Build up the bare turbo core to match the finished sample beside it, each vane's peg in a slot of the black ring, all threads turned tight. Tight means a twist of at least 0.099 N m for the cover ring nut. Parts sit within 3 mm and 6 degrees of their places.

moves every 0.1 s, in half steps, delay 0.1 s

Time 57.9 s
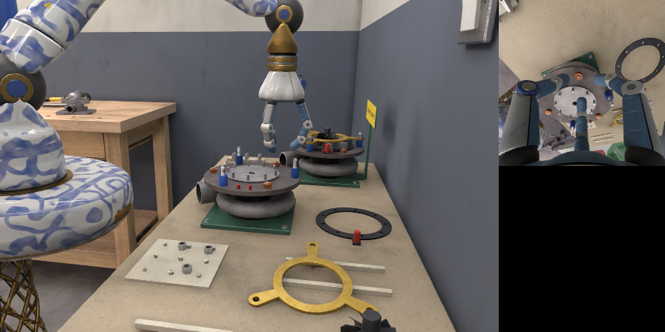C516 R519539446500600500552500415054t500464647i530517647m470517647e442448448

R581418440500434500500t500482500i516509500m484510500
R593456431500432500500t500482500i517509500m483510500
R593496431500434500500t500482500i517510500m484510500
R584544437500434500500t500482500i516510500m484509500
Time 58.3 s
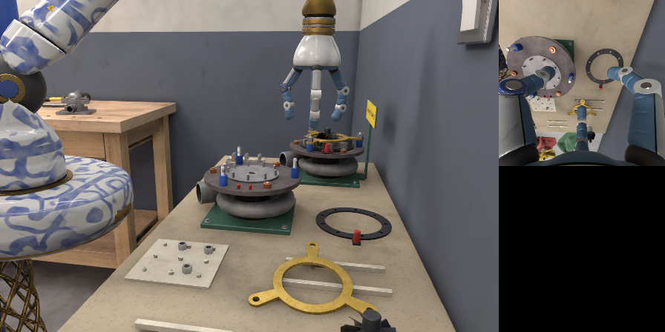C516 R538530432500600500588500452106t500438647i552530647m448530647e456456439

R575582444501432498500t500487500i512507500m488507500
R558614457503430499500
R541630468501428498500e550570480
R526628482501434498500m499500499e538560490
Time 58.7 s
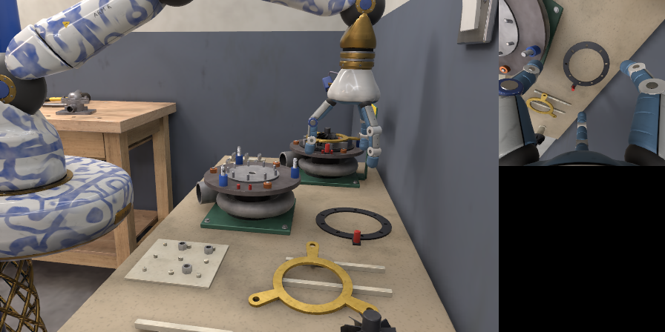C516 R549553423499600500600501501127t500428647i561535647m438536647e469471432

R514618490501444498500
R506592496501464498500
R501566498501484498500
R500534500
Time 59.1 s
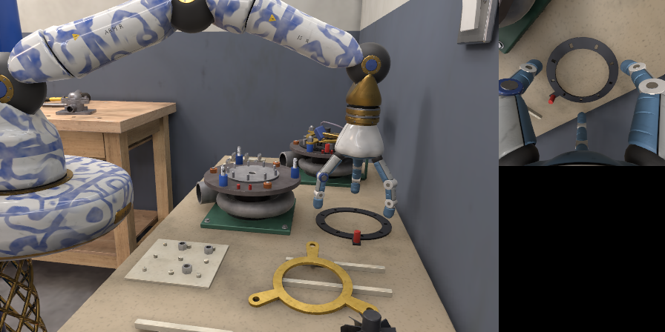C516 R550569423499600500597501523127t500428647i561535647m438535646e474480430

hold
hold
hold
hold
R500510500
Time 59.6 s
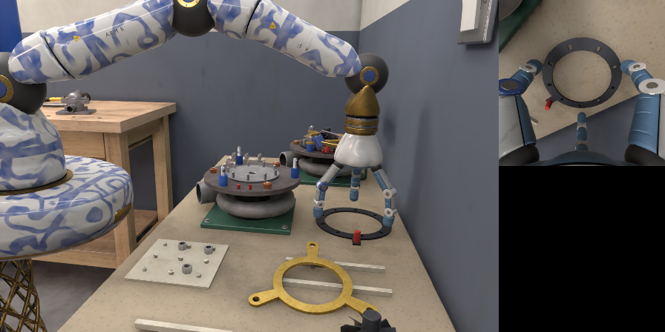C516 R551571423500600500597500522127t500428647i561535647m438535646e474480430

R501520498
R503522499
R503518499499500497500
R500510500
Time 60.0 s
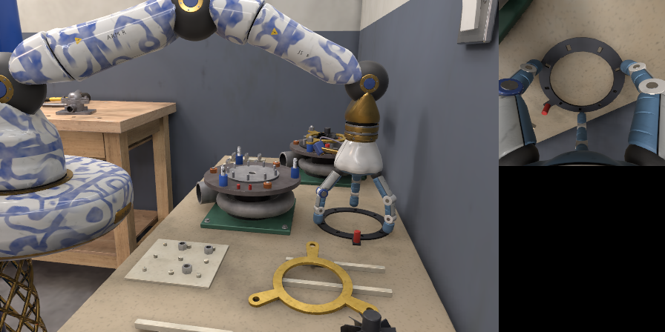C516 R551575422501600500597499522128t500428647i562535647m438535646e475482430

R498504499
Rt500501499i500500499
hold
Rt500504500i498499500m503498501
Rt500506500i495497500m505497500
hold
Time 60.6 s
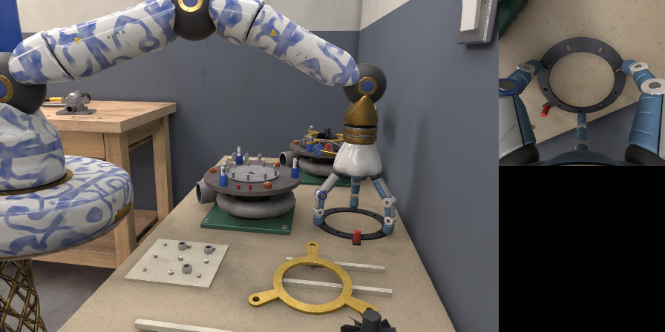C516 R551575422501600500597499522127t500429646i562536646m438535646e475482431

Ri495497500m505497500
Rt500503501i494497501m501499501
Ri498499501
Rt500503501
Rt500504500m501500500
Rt500504500i499499500
Rt500504500
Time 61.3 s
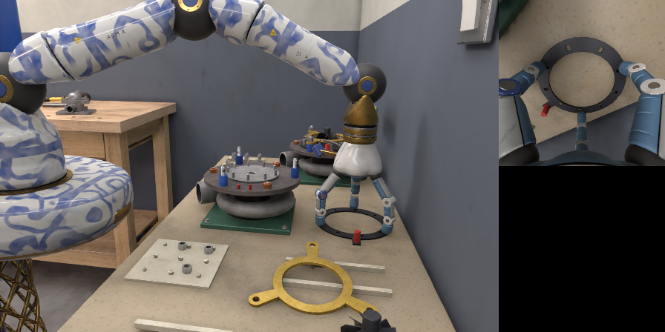C516 R551575422501600500597499522119t500434647i559534646m441534646e475482431

Rt500504501i492495501m508496501
Rt500514502i480488502m520489502
Rt500523501i468481500m532482500
Rt500526500i466480499m534480499
R500502500i466480498
R500496500
R500484500
R498458499
R496430501
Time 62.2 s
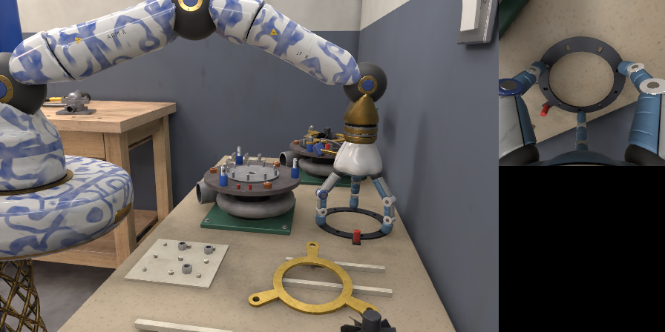C516 R551571422501600500597499522119t500434647i559533647m441533647e474480430

R486402503
R476382506
R461374509
R449374511
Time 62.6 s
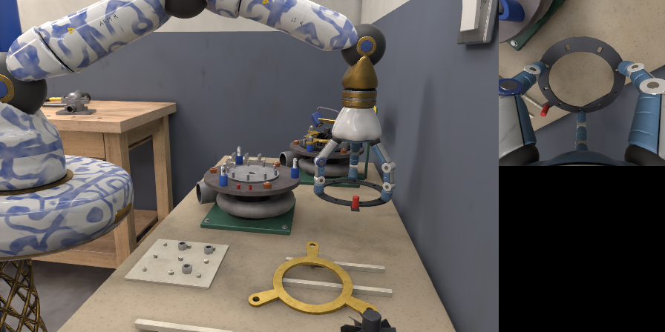C516 R548552423501600500597499523119t500433647i558533647m441533647e467466431

R433380514e431418513
R419388518
R403404522501498503500
R392424523
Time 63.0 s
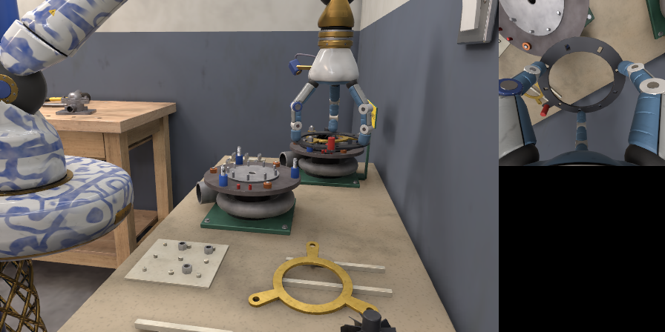C516 R533529427502600500597498523119t500433647i558533647m441533647e449448433

R390458522499500504500
R394494523
R410538520
R426570516
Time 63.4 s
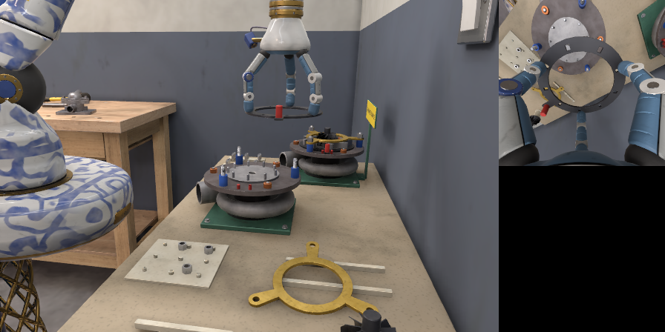C516 R511523431501600500597499523119t500433647i558533647m441533647e431437431

R452590510
R472594507
R487580502
R494556500
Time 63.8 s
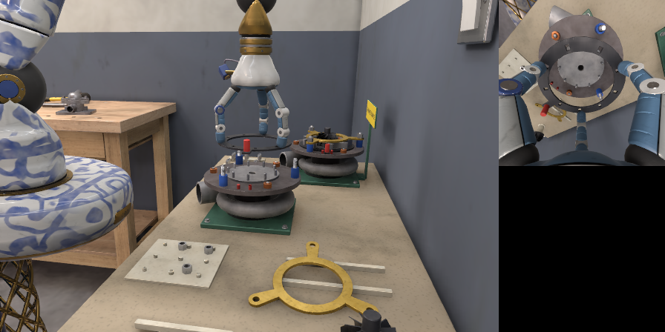C516 R502542433500600500597500523119t500433647i559533647m441533647e432438433

R497528501
R500508500
hold
hold
